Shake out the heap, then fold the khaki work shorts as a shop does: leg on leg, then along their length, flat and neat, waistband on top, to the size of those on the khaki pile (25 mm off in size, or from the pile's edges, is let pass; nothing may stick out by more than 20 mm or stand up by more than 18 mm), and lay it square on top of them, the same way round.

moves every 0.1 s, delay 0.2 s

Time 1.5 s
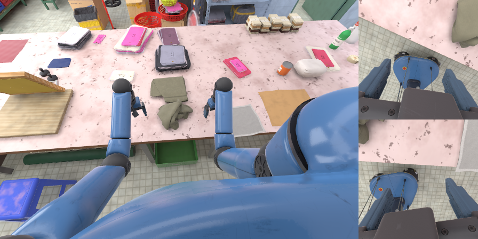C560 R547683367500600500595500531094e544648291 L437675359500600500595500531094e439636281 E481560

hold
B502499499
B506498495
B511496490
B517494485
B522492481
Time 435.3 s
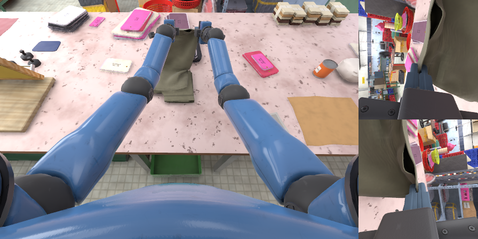C560 R523616461477534591503406535003e543600328 L489615461512540591499592460004e463591330 E500560

L500500499
hold
hold
hold
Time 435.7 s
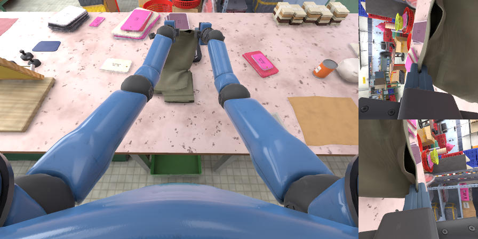C560 R523617461477533591503406535003e543600328 L489616461512539591499592461004e463591330 E500560

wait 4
E492500
E468500
E435500
E404500
E384500
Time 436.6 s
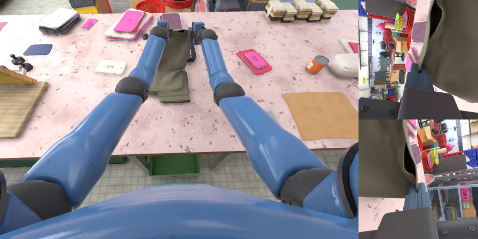C560 R506617463470533590501406535003e536600331 L473616460505539592502592461004e456591327 E496560

E382500
E396500
E427500
hold
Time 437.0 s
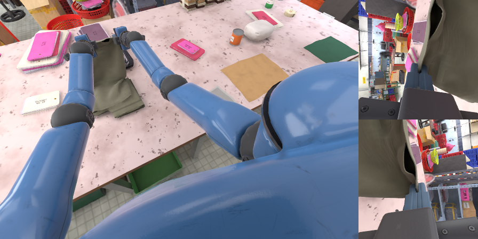C560 R387617436428533561483406530003e480600338 L360616417457539581522592467004e413591294 E465560

hold
hold
hold
hold
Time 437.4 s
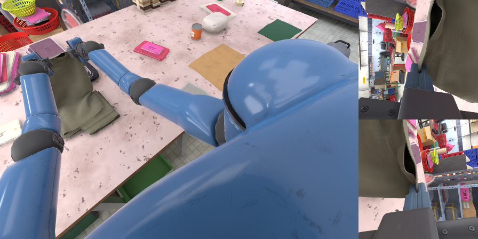C560 R360617419421533551479406527003e466600335 L336616396446539575526592470004e406591282 E457560

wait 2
E508500
E531500
E564500
E596500
E616500
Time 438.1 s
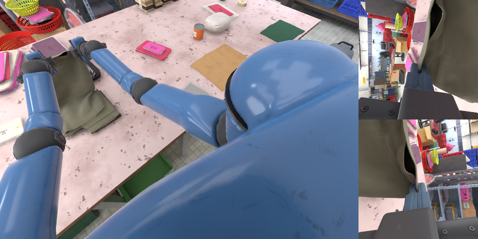C560 R374617428424533557481406529003e473600337 L348616407452539578524592468004e409591288 E461560

E619500
E604500
E573500
hold
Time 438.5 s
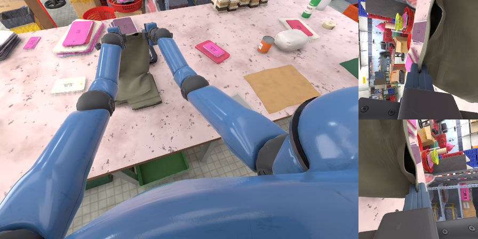C560 R479617462459533585496406535003e524600335 L446616456494539592506592461004e445591322 E489560

hold
hold
hold
hold
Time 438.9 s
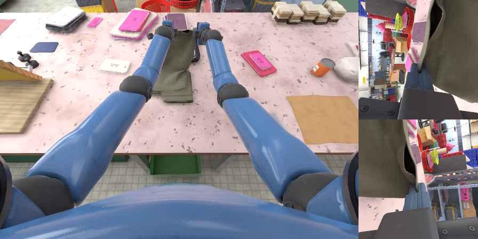C560 R522617461476533591503406535003e542600328 L488616461511539591499592461004e462591330 E500560

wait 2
R500501498 L499501498
R499503495499500500500 L499504495
R498506492 L498507492499500500500
R497507490499500499500 L497508490499500499500
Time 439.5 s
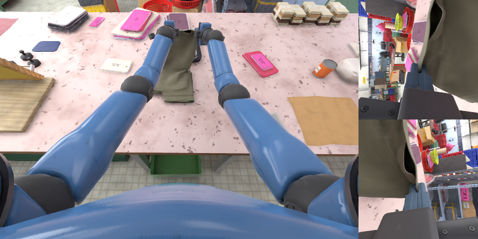C560 R523618461477533591503406535003e543601327 L489617461512539591499592460004e462594329 E500560

R497510487498500499500 L496510488498500499500
R496511486498500499500 L496512486498500499500
R496512486498500499500 L496513486498500499500
R496512486498500500500 L496513486498500500500
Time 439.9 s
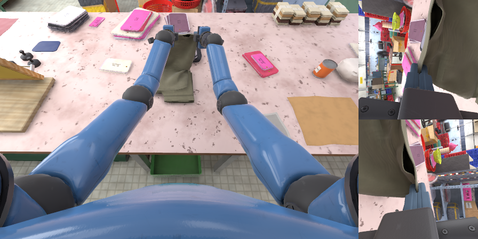C560 R521622456477536590502407538003e542608323 L488621456512542590500591458004e461603325 E500560

R495512486498500500500 L495512486
R494512486 L494513486499500500500
R494513486499500500500 L494513486499500500500
R494513486498500500500 L494512486499500500500
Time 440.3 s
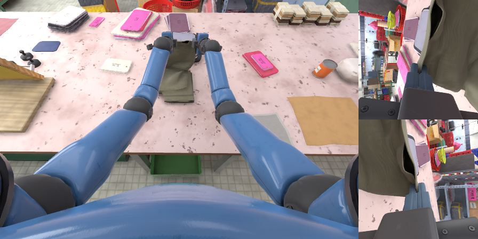C560 R519627450477539589501409541003e541616318 L485627450512544589500589455004e459612320 E500560

R494513486 L494512487499500500500
R495512487499500500500 L495512487499500500500
R495513487499500500500 L495513487498500500500
R495513486499499500500 L495513486
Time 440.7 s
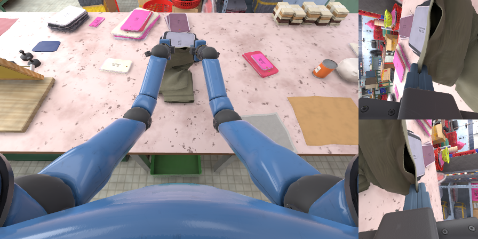C560 R516634444477541588501410543003e540622313 L483633444512546588500588453004e457620315 E500560

R495513486 L495512486
R495513487 L496513487501500500500
R496512487501500500500 L496513487
R497512487 L496513487501500500500
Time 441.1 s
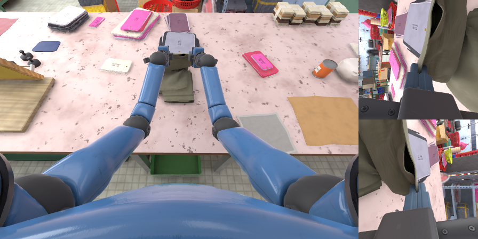C560 R514639439476542588501410544003e540626309 L481638439512548587500588452004e456624311 E500560

R497513487501500500500 L497512487502499500500
R497513488502499500500 L497512487502499500500
R497513488502499500500 L497513486
R497512488 L497513487502500500500
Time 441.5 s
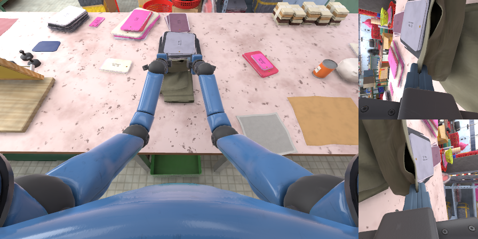C560 R513645433476541588501409542003e540632302 L479645433511546588500589454004e454632303 E500560

R497511488501500500500 L498511488
R497509490 L498509490
R498508493501500500500 L499507493501499500500
R499505495 L499505495
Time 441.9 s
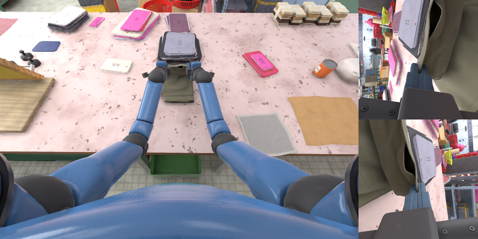C560 R511651428476539589501409540003e540636297 L478650427511544589501589455004e453636297 E500560

R500503497
L500500499
hold
hold
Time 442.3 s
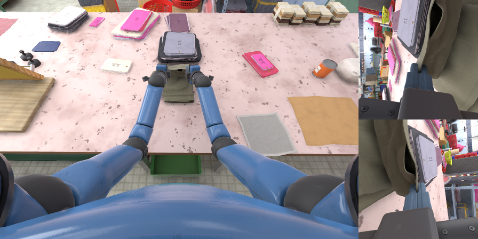C560 R511653426476539589501408540003e540637295 L477652425511544589501590456004e453637296 E500560

hold
hold
R501499500 L499500500
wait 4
R500500500
hold
hold
R500500498 L501501497
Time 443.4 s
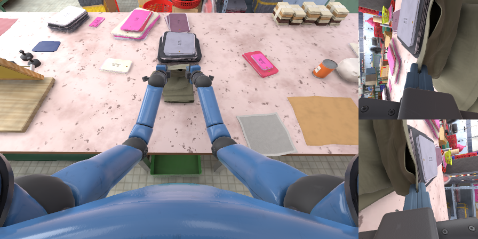C560 R511653426476539589501408540003e540637295 L477653425511544589501590456004e453637296 E500560

R501502495 L501502495
R501505492501499500500 L501504492
R502506490 L501506490
R502508488 L502508488
R502508488 L502508487
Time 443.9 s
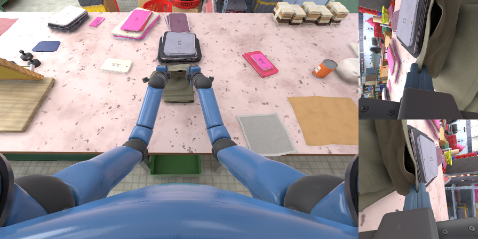C560 R511655424475538589500408539003e541639292 L478654423511544589501590456004e453639293 E500560

R502509487 L502509487
R502509487 L503509487
R502510487 L503509487
R503509487 L502509487
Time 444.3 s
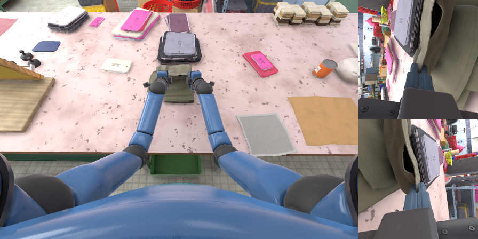C560 R512658418475538589500408539003e542642287 L478658417511544589501590456004e452642287 E500560

R503509487 L502509487
R502510487500499500500 L502510486500499500500
R502509488 L502509487
R503510488 L503510487
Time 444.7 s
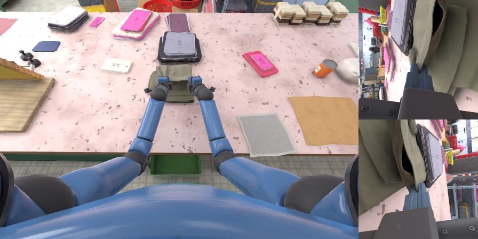C560 R513663412475538589500408539003e543645281 L479663412510544589501590456004e451645282 E500560

R503509487 L503510487
R502510487 L503510486
R502510488 L502509487
R502510488 L502510488
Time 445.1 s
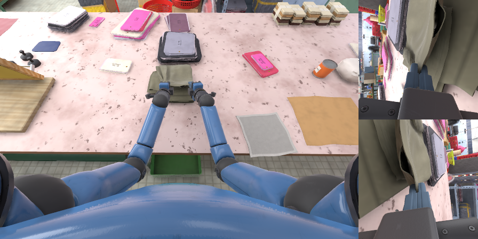C560 R514667407474538589500408539003e544647275 L480667406510544589501590456004e451647276 E500560

R502510488500499500500 L502510488501499500500
R502511489 L502511488
R502511489 L502511489
R502512489 L502512489
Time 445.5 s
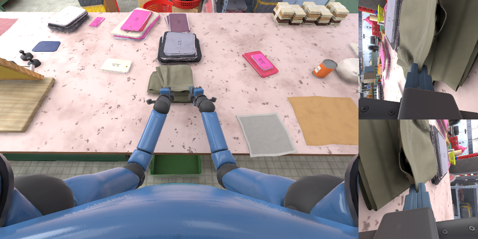C560 R515672402473538589500408539003e545649270 L481672400509543590502590456004e450649272 E500560

R501512490501500500500 L502513489
R501513490 L501512490501500500500
R501512491501500500500 L501512491
R501510493 L501510493
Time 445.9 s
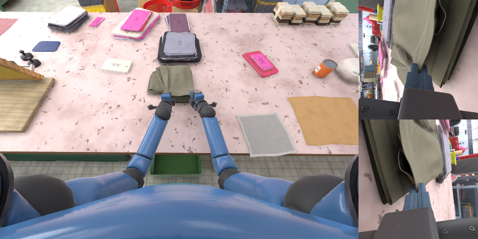C560 R516678397473538589500408539003e546650266 L482678396509543590502590457004e449650268 E500560

R500508495 L500507495
R500505497 L500505496501500500500
R500502498 L500503498
hold
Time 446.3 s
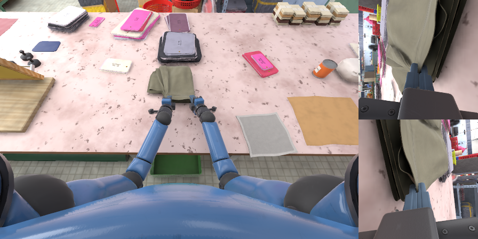C560 R516682394473537589500408538003e546651264 L482682393509542590502590457004e449650266 E500560

hold
hold
hold
R500496500 L500495500499500500500
R500491501498500500500 L500490501497500500500
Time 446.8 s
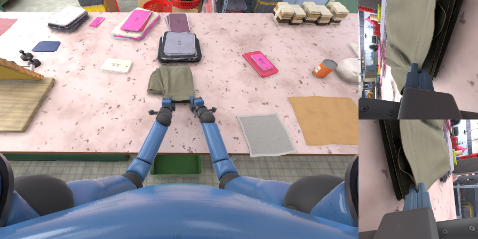C560 R516682394473537589500408538003e546651264 L482682393509542590502591458004e449650265 E500560

R500485501496500500500 L500484502496500500500
R501479503494500500500 L500480502494500500500
R500476504493500499500 L500476503493500500500
R500474505492500499500 L500473505492500499500
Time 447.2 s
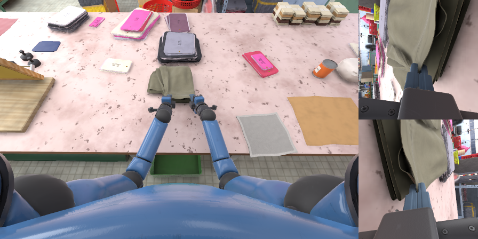C560 R516676395473542587500410544003e546650265 L482676394509548588502588452004e449650267 E500560

R499473506492500500500 L500473506492500499500
R499473507492500500500 L500473507492500500500
R499474508492500499500 L499474508492500500500
R499474508492500499500 L498474508492500499500
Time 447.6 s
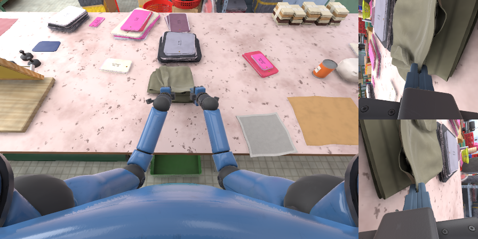C560 R516665398474552581499416554003e545648272 L482664396509558581502581442004e451648275 E500560

R499474510493500499500 L498475509493500499500
R499474511494500498500 L499476511493500498500
R498475512493500498500 L499476513493501498500
R497475513493500499500 L497476514494501499500
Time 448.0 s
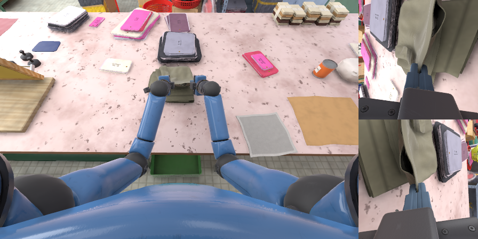C560 R516653402475561575498422563003e543644284 L482653401510566574504574433004e453643286 E500560

R497476514493501499500 L497477514494500499500
R497476515494501498500 L497477514494500498500
R496476515495500498500 L496478516495500498500
R496477516496500498500 L496479517496500498500
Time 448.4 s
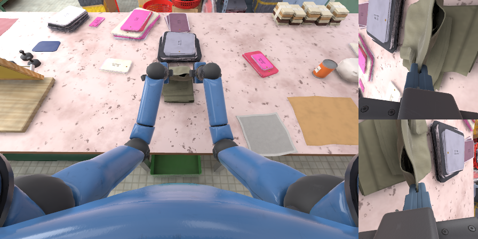C560 R515643408477569569497429570003e540636297 L481643407512573568504568427004e455636298 E500560

R495478517497501498500 L495479517497501498500
R495478518497501498500 L495479518497501498500
R495478519497501499500 L495479519497501499500
R495477519497501499500 L495479519497501499500
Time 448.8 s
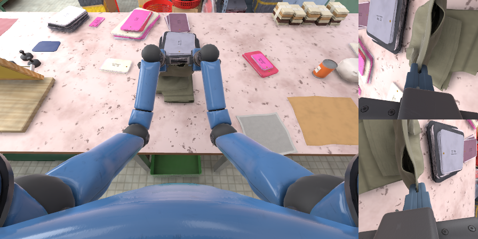C560 R512633416479573565495433574003e537626308 L479634415515576563506563423004e455627309 E500560

R495477517498501498500 L495479518497501498500
R496476515498501498500 L495478516497501498500
R495475514498501498500 L495476515498500498500
R494474514498500498500 L495476515498500498500
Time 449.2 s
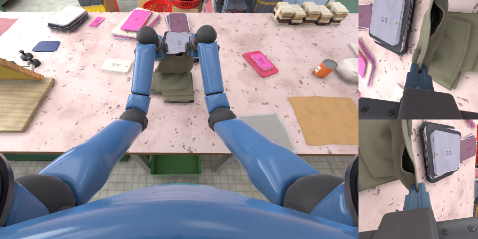C560 R511623424482576562495436577003e535615318 L477625424518578559506560420004e454616319 E500560

R494474513498500498500 L494476514498501498500
R494473512498501499500 L494475513
R494472510498501499500 L494474510498501499500
R495472507498501498500 L495473507498501498500
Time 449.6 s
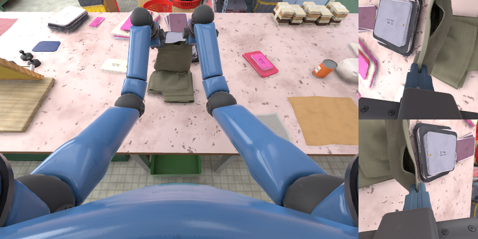C560 R508612430485579560494439579003e532601325 L474615430520579557506557418004e452605326 E500560

R496472504498501498500 L495472505498501498500
R495472501499501499500 L495473503
R494471500499501499500 L495472501499501499500
R494471499498501499500 L494472500499501499500
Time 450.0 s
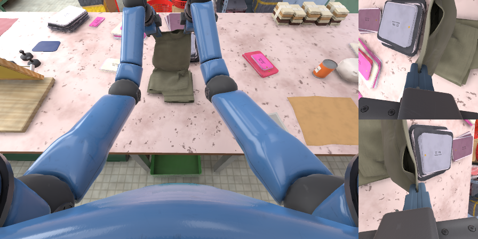C560 R506600433487580558494441581003e529589330 L472603433523581555506555417004e451594331 E500560

R494473499 L494474500498501499500
R495477499499501500500 L495478499
R496482499499501500500 L496482499
R497488499 L497488499
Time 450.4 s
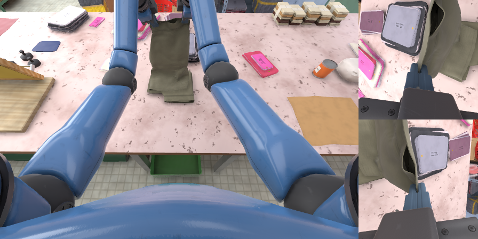C560 R503588433489582556495443582003e527579332 L470592433524582553506553415004e449586334 E500560

R499494499 L498493499
R500497499
hold
hold
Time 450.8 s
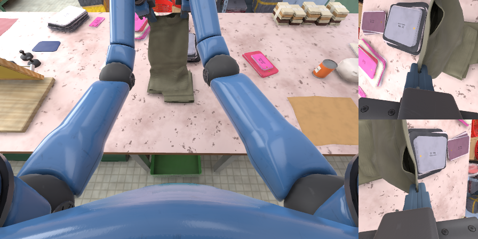C560 R502585433489582556495443582003e526576332 L469589433524581553506553415004e449583335 E500560

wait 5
R500501501 L501500501
R500502504501500499500 L501502504501500500500
R501503506503500499500 L500504507503500500500
R501505508504500500500 L500505509504500499500
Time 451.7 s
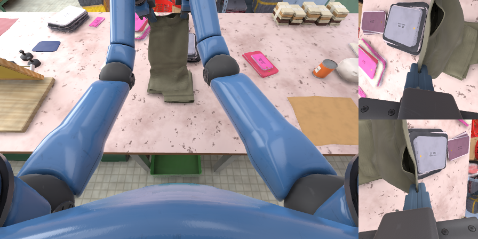C560 R502586434489582556495443582003e526575332 L469590434524581553506553416004e449583335 E500560

R501507510505500500500 L501507510504500499500
R501508511505500500500 L501508511505500500500
R501509511505500500500 L501508512505500500500
R502509511505500500500 L502508511505500500500
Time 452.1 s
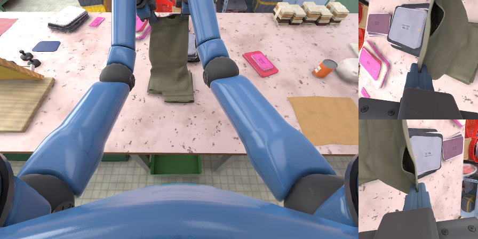C560 R503589438489578562494438578003e527578332 L469593439525578558506559419004e449585334 E500560

R502509510505500500500 L502508510506500500500
R502510509505500500500 L502510510506500500500
R502510509505499501500 L502510509505499500500
R502511509505499501500 L502509509505499501500
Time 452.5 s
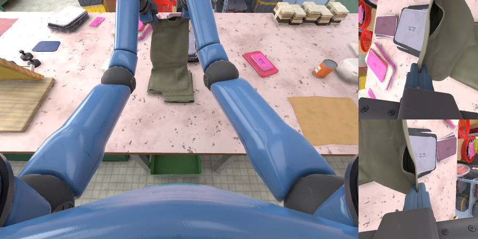C560 R504593443489573567494432573003e528581332 L470598444525573564506565424004e449587334 E500560

R503511508505499500500 L503510508505499501500
R503511507505500500500 L503511508505499500500
R503511507505500501500 L503511507505500500500
R502511507505499501500 L503510507505500500500
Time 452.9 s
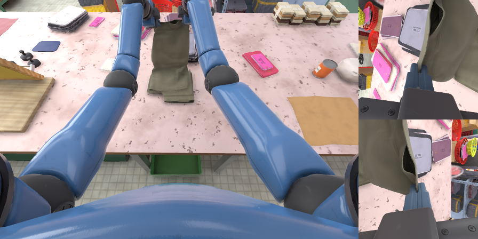C560 R505599447488568572494427568003e529585331 L471603448524568569507570429004e450590333 E500560

R503512507505499500500 L503510506504499501500
R504512506505500500500 L503511506504499501500
R504511506504500501500 L503510506505499501500
R504512506504499502500 L503510505504499501500
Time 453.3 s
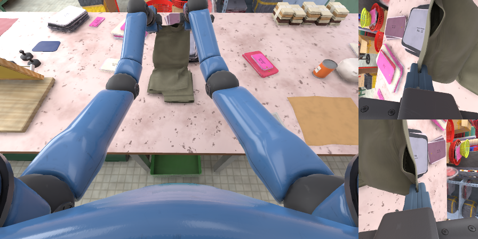C560 R506604450487563577494422563003e530589330 L473608451522564573506574433004e451592332 E500560

R504512505504499501500 L503510504504500501500
R503512505504499501500 L503510504504500501500
R503511504504499501500 L503510504504499501500
R503509503503500501500 L503508503503499501500
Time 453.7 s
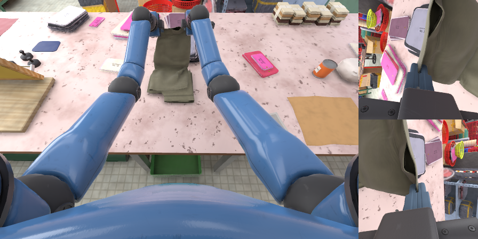C560 R508610453485558580495419558003e532592329 L474613454521560577506578438004e452595331 E500560

R502506502503500501500 L503505502503500501500
R502504501 L502503501
R501502500
L500499499501499500500
